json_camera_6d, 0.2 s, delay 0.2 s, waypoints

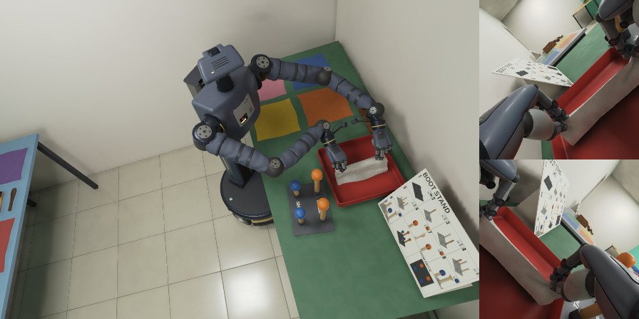R 483 43 1501, 28 73 62, 33 53 -78, 0, tips 16 38 125, 23 50 125, 8 49 124, -10 43 56, -22 42 51. L 655 -11 1491, 27 74 62, 7 -66 75, 0, tips 13 -39 125, 24 -47 125, 7 -50 126, -10 -43 56, -22 -42 50. Base. Camera 1489, -21 -50 -84
{"right": {"position": [0.483, 0.043, 1.501], "rotation": [0.903, -0.419, 0.092, 0.327, 0.534, -0.779], "gripper": 0.000, "thumb": [0.016, 0.038, 0.125], "index": [0.023, 0.050, 0.125], "middle": [0.008, 0.049, 0.124], "ring": [-0.010, 0.043, 0.056], "little": [-0.022, 0.042, 0.051]}, "left": {"position": [0.655, -0.011, 1.491], "rotation": [-0.960, 0.161, 0.229, 0.069, -0.656, 0.751], "gripper": 0.000, "thumb": [0.013, -0.039, 0.125], "index": [0.024, -0.047, 0.125], "middle": [0.007, -0.050, 0.126], "ring": [-0.010, -0.043, 0.056], "little": [-0.022, -0.042, 0.050]}, "base": [0.000, 0.000, 0.000]}

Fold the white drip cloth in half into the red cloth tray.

{"right": {"position": [0.483, 0.034, 1.530], "rotation": [0.901, -0.421, 0.103, 0.333, 0.518, -0.788], "gripper": 0.000, "thumb": [0.019, 0.071, 0.109], "index": [0.019, 0.034, 0.119], "middle": [0.005, 0.037, 0.117], "ring": [-0.010, 0.043, 0.056], "little": [-0.022, 0.042, 0.051]}, "left": {"position": [0.655, -0.020, 1.519], "rotation": [-0.957, 0.176, 0.230, 0.063, -0.648, 0.759], "gripper": 0.000, "thumb": [0.019, -0.073, 0.109], "index": [0.019, -0.033, 0.118], "middle": [0.004, -0.033, 0.117], "ring": [-0.010, -0.043, 0.056], "little": [-0.021, -0.042, 0.050]}, "base": [0.000, 0.000, 0.000]}
